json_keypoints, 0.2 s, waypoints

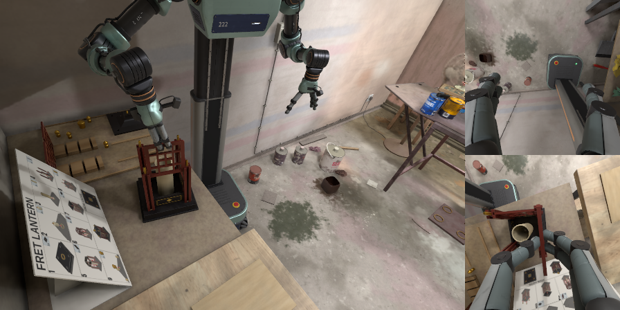R 451 -387 1166, 9 23 -97, 99 -13 6, 1, tips 0 -10 145, 12 7 147, -12 8 146. L 270 286 1055, 0 0 -100, 0 -100 0, 126, tips 0 75 145, 12 -74 147, -12 -74 147. Base. Camera 1039 -511 1669, -64 39 -67, 43 90 11
{"right": {"points": [440.2, -415.1, 1282.0, 440.5, -386.0, 1165.1, 461.2, -388.7, 1166.4], "thumb": [0.0, -10.2, 145.2], "index": [11.5, 7.3, 147.0], "middle": [-11.5, 8.2, 146.3]}, "left": {"points": [269.9, 286.0, 1175.4, 269.4, 213.0, 1055.3, 269.8, 359.1, 1055.5], "thumb": [0.0, 75.1, 145.4], "index": [11.5, -74.1, 146.5], "middle": [-11.5, -74.1, 146.5]}, "base": [0.0, 0.0, 0.000]}

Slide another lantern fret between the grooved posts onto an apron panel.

{"right": {"points": [440.4, -415.0, 1259.2, 441.2, -386.0, 1142.4, 461.0, -388.5, 1143.6], "thumb": [0.0, 2.1, 140.0], "index": [11.5, -4.5, 142.0], "middle": [-11.5, -1.5, 141.7]}, "left": {"points": [269.7, 285.9, 1175.4, 269.4, 212.9, 1055.4, 269.7, 359.0, 1055.5]}}
